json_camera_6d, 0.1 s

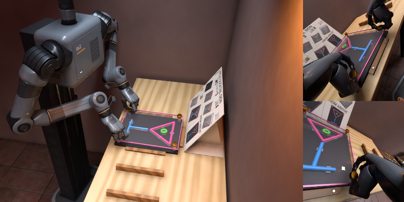R -165 183 1383, 0 80 60, 74 41 -54, 8, tips 14 30 107, 26 64 109, 6 44 68, -13 40 60. L -119 56 1561, -2 81 59, -77 -39 51, 9, tips 19 -28 108, 25 -64 109, 6 -44 68, -13 -40 60. Base. Camera 1006, 1 -81 -59
{"right": {"position": [-0.165, 0.183, 1.383], "rotation": [0.674, -0.445, 0.590, 0.739, 0.405, -0.538], "gripper": 0.008, "thumb": [0.014, 0.030, 0.107], "index": [0.026, 0.064, 0.109], "middle": [0.006, 0.044, 0.068], "ring": [-0.013, 0.040, 0.060]}, "left": {"position": [-0.119, 0.056, 1.561], "rotation": [-0.641, 0.446, -0.625, -0.767, -0.389, 0.510], "gripper": 0.009, "thumb": [0.019, -0.028, 0.108], "index": [0.025, -0.064, 0.109], "middle": [0.006, -0.044, 0.068], "ring": [-0.013, -0.040, 0.060]}, "base": [0.000, 0.000, 0.000]}

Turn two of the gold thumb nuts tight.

{"right": {"position": [-0.167, 0.183, 1.384], "rotation": [0.786, -0.367, 0.497, 0.618, 0.476, -0.626], "gripper": 0.000, "thumb": [0.020, 0.048, 0.098], "index": [0.024, 0.044, 0.097], "middle": [0.006, 0.044, 0.065], "ring": [-0.013, 0.041, 0.058]}, "left": {"position": [-0.120, 0.057, 1.561], "rotation": [-0.759, 0.376, -0.532, -0.651, -0.458, 0.606], "gripper": 0.000, "thumb": [0.020, -0.049, 0.098], "index": [0.024, -0.044, 0.097], "middle": [0.006, -0.044, 0.065], "ring": [-0.013, -0.041, 0.058]}, "base": [0.000, 0.000, 0.000]}
